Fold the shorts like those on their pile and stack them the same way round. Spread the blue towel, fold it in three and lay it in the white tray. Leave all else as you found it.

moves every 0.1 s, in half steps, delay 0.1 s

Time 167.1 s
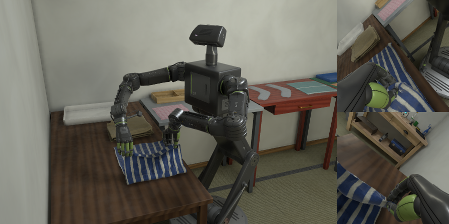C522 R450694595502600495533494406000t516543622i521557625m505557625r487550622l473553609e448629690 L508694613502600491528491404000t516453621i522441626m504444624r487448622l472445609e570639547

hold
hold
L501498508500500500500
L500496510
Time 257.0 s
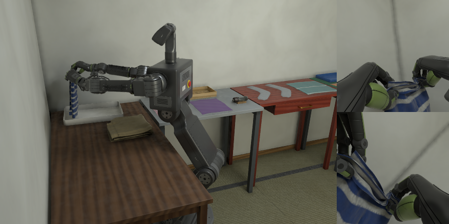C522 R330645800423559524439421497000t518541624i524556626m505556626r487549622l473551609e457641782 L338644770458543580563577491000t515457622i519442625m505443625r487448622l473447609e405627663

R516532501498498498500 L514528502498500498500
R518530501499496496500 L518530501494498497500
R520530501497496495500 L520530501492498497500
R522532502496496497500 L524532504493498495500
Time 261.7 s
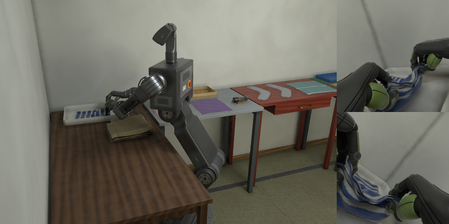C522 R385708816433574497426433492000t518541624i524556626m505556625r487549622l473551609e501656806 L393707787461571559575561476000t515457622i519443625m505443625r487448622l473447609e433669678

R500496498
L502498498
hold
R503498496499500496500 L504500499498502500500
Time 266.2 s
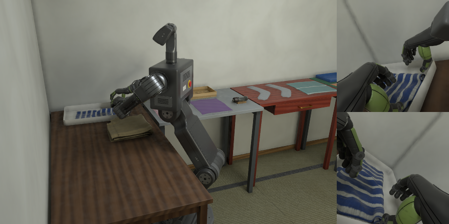C522 R398706819454589500411454495045t515517624i521577626m504577625r487578622l472580609e507639814 L408704788470582549576552461046t514483625i521423625m504422625r487422621l472420610e433669678

R496456499500500488500t500497500i500503500m500502500r500502500l501502500 L517464474495510505500t501503500e473490479
R496448499500498488500t500495500i500505500m500505500r500505500l500504500 L517458472497510506500t501505500i500495500m500495500r500495500l500495500e480502472
R496444499500498490500t500497500i500503500m500503500r501503500l500502500 L517456471497510506500t500503500i500497500m500497500r500497500l500497500e491514470
R496442499500500490500t500495500i500505500m500505500r501505500l501502500 L518456467495510505500t500505500i500495500m500495500r500495500l501498500e499522469
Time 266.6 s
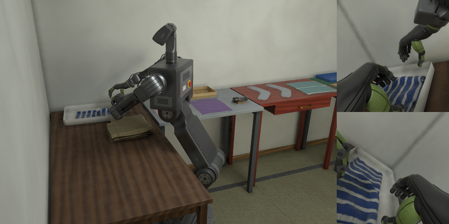C522 R398697820462592499408462494055t515512624i521582626m504582625r487583622l472585609e502625815 L412697783470582549571553454055t515488625i521418625m504418625r487417622l472414610e428668673

R496440501500500488500i500503500m500503500r500503500l500503500 L518454467495510505500t500503500i500497500m500497500r500497500l500498500e507528471
R495444503500500490500t500494500i500505500m500505500r500505500l500503500 L518458469497508506500t500505500i500495500m500495500r500495500l501498500e513530474
R496450501502500490500t500496500e484450487 L513462472497508506500t500504500l500497499e518530479
R498456500500500490500t500495500i499505500m500505500r500505500l500505498e493470493 L513466474497508506500t500506500i500495500m500495500r500495500l500495498e525530482
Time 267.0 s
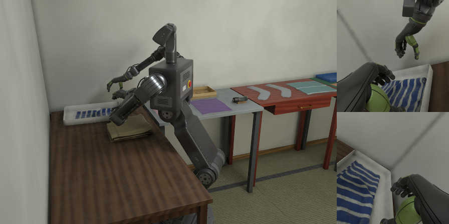C522 R397686820469595499405469494066t515506625i522587626m504587625r488588622l472589609e497608813 L415688776470582548566555448065t515493625i521413625m504413625r487412622l473411609e429674666

R498460500500500490500e495478493 L512470476497508506500e531532485
R498466500500500490500t500495500i500505500m500505500r500505500l500506498e491484492 L512474480497510506500t500505500i500495500m500495500r500495500l499494498e540536491
R496476497500500490500e489490494 L509480485497510506500l499494498e545536498
R498482498499500492500e491494494 L504488490497506504500l499495498e538526501
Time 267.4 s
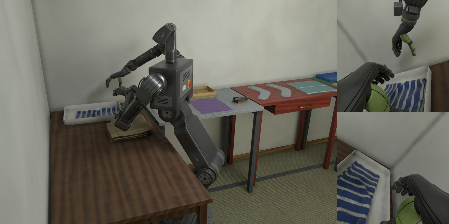C522 R396678821476597499403476494077t515501625i521593626m504593625r488593622l472595607e496602811 L417682772470583548560555442077t515499625i521407625m504407625r487407622l473408608e435681662

Re494500497 L501494494e522512502
R500496498500500498500 L500496498500502502500
R500498498
L501498496500500500500
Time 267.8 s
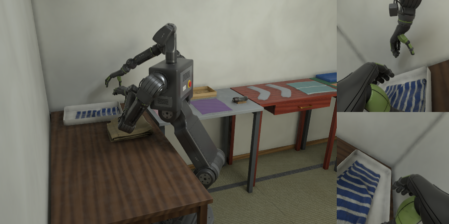C522 R396677821479598499402479494079t515500624i521594626m504594625r488594622l472595607e495600810 L417681771469583547557556440079t515500625i521406625m504406625r487406622l472407608e440684662

L503498496 B498500502
B492501508
B483503517
B473504527
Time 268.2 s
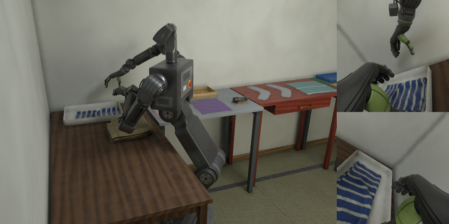C522 R395678819479598498402479492079t515500624i521594626m504594625r488594622l472595607e495600810 L417681769469583547559555441079t515500625i521406625m504406625r487406622l472407608e442684661

B463505536
B455506544
B448506551
B442506557
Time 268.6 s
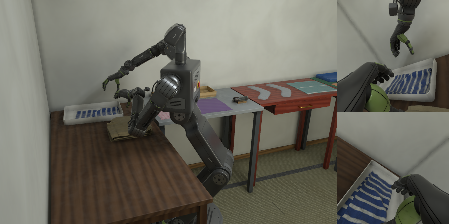C522 R396677796479598496404479481079t515500624i521594626m504594625r488594622l472595607e495600800 L424681749464583543565556448079t515500625i521406625m504406625r487406622l472407608e458684647

B437506561
B434507565
B432507567
B431507568
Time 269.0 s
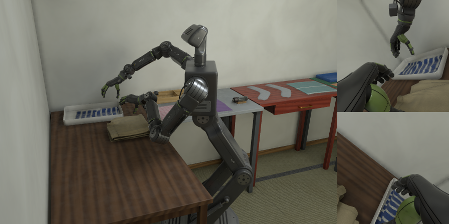C522 R402677761481598492409479463079t515500624i521594626m504594625r488594622l472595607e498600784 L438681721456583535573556461079t515500625i521406625m504406625r487406622l472407608e489684627

B432506567
B435506565
B439506561
B444506556
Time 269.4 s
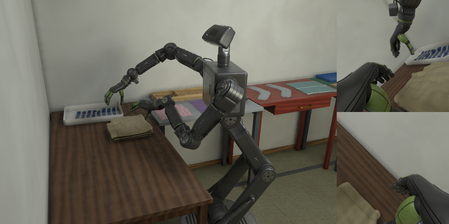C522 R415677725483598488419479446079t515500624i521594626m504594625r488594622l472595607e505600767 L458681693450583526580556476079t515500625i521406625m504406625r487406622l472407608e528684611

B450506550
B457506543
B466505534
B475503525
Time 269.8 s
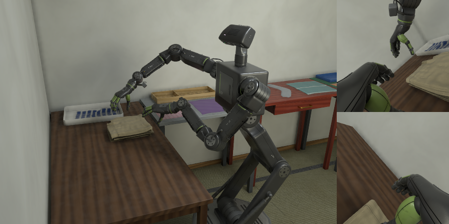C522 R429677702484598486427479435079t515500624i521594626m504594625r488594622l472595607e512601755 L476681676447583519582556488079t515500625i521406625m504406625r487406622l472407608e558684605

B484502516
hold
hold
hold
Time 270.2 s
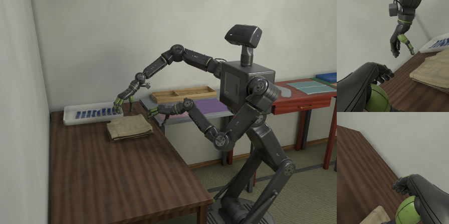C522 R433677696485598485430479432079t515500624i521594626m504594625r488594622l472595607e515601751 L482681672446583516583556491079t515500625i521406625m504406625r487406622l472407608e569684604

hold
hold
hold
hold
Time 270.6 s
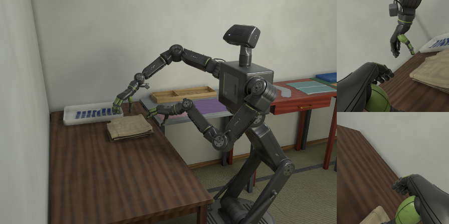C522 R432677696485598485430479432079t515500624i521594626m504594625r488594622l472595607e515600752 L481681672446583517583556491079t515500625i521406625m504406625r487406622l472407608e569684604

hold
hold
hold
hold
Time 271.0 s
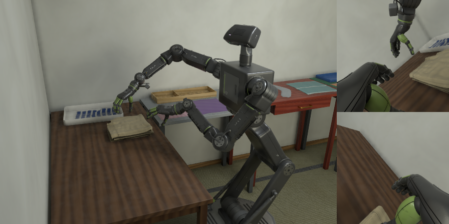C522 R432677696485598485430479432079t515500624i521594626m504594625r488594622l472595607e515600752 L481681672446583516583555491079t515500625i521406625m504406625r487406622l472407608e569684604

hold
hold
hold
hold
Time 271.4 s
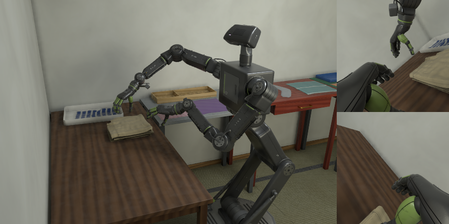C522 R433677696485598485430479432079t515500624i521594626m504594625r488594622l472595607e515600752 L481681672446583516583556491079t515500625i521406625m504406625r487406622l472407608e569684604

hold
hold
hold
hold
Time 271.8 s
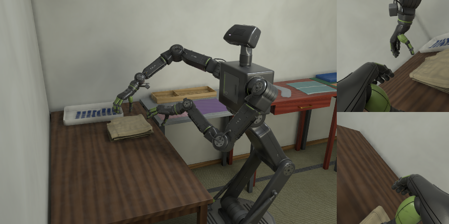C522 R432677696485598485430479432079t515500624i521594626m504594625r488594622l472595607e515600752 L481681672446583516583556491079t515500625i521406625m504406625r487406622l472407608e569684604

done
